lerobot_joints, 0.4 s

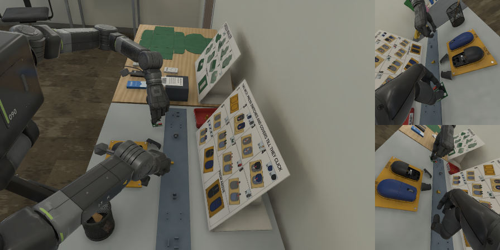R joints 94 49 -99 106 96 -45 -15, 467 -114 879, 0 0 -100, 37 93 0, 5, tips 17 32 106, 18 62 108, 6 43 74, -10 40 66, -22 39 59. L joints 73 56 -73 107 94 -59 -26, 454 167 876, 0 0 -100, -33 95 0, 2, tips 16 -35 124, 16 -57 125, 7 -45 63, -10 -43 56, -22 -42 51. Torso joints 250. Base. Camera 525 -576 1493, 6 76 -65, 100 -2 7
{"right_j1.pos": 93.9, "right_j2.pos": 49.0, "right_j3.pos": -98.9, "right_j4.pos": 106.0, "right_j5.pos": 96.1, "right_j6.pos": -45.0, "right_j7.pos": -15.3, "right_grip.pos": 6, "right_thumb_x.pos": 17.2, "right_thumb_y.pos": 32.2, "right_thumb_z.pos": 106.5, "right_index_x.pos": 17.8, "right_index_y.pos": 61.9, "right_index_z.pos": 108.2, "right_middle_x.pos": 5.9, "right_middle_y.pos": 43.4, "right_middle_z.pos": 74.2, "right_ring_x.pos": -9.9, "right_ring_y.pos": 40.1, "right_ring_z.pos": 65.8, "right_little_x.pos": -21.5, "right_little_y.pos": 39.4, "right_little_z.pos": 59.3, "left_j1.pos": 73.3, "left_j2.pos": 56.3, "left_j3.pos": -72.9, "left_j4.pos": 107.2, "left_j5.pos": 94.0, "left_j6.pos": -58.6, "left_j7.pos": -26.1, "left_grip.pos": 2, "left_thumb_x.pos": 15.5, "left_thumb_y.pos": -34.6, "left_thumb_z.pos": 124.2, "left_index_x.pos": 15.9, "left_index_y.pos": -57.3, "left_index_z.pos": 125.3, "left_middle_x.pos": 6.9, "left_middle_y.pos": -45.2, "left_middle_z.pos": 63.1, "left_ring_x.pos": -10.4, "left_ring_y.pos": -43.3, "left_ring_z.pos": 55.7, "left_little_x.pos": -21.8, "left_little_y.pos": -42.1, "left_little_z.pos": 50.8, "t1.pos": 249.9, "forward.pos": 0.0, "left.pos": 0.0, "turn_left.pos": 0.0}

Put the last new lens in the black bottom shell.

{"right_j1.pos": 94.0, "right_j2.pos": 49.0, "right_j3.pos": -98.8, "right_j4.pos": 106.0, "right_j5.pos": 96.2, "right_j6.pos": -45.1, "right_j7.pos": -15.2, "right_grip.pos": 6, "right_thumb_x.pos": 17.2, "right_thumb_y.pos": 32.2, "right_thumb_z.pos": 106.5, "right_index_x.pos": 17.7, "right_index_y.pos": 61.7, "right_index_z.pos": 108.0, "right_middle_x.pos": 5.7, "right_middle_y.pos": 43.5, "right_middle_z.pos": 74.5, "right_ring_x.pos": -10.0, "right_ring_y.pos": 39.8, "right_ring_z.pos": 66.1, "right_little_x.pos": -20.7, "right_little_y.pos": 39.5, "right_little_z.pos": 59.4, "left_j1.pos": 73.6, "left_j2.pos": 49.7, "left_j3.pos": -75.9, "left_j4.pos": 114.5, "left_j5.pos": 90.7, "left_j6.pos": -58.1, "left_j7.pos": -25.1, "left_grip.pos": 0, "left_thumb_x.pos": 16.9, "left_thumb_y.pos": -43.8, "left_thumb_z.pos": 121.7, "left_index_x.pos": 16.9, "left_index_y.pos": -48.1, "left_index_z.pos": 122.3, "left_middle_x.pos": 6.8, "left_middle_y.pos": -45.1, "left_middle_z.pos": 63.5, "left_ring_x.pos": -10.7, "left_ring_y.pos": -42.6, "left_ring_z.pos": 56.1, "left_little_x.pos": -21.3, "left_little_y.pos": -42.1, "left_little_z.pos": 50.8, "t1.pos": 249.3, "forward.pos": -0.1, "left.pos": 0.1, "turn_left.pos": 0.0}
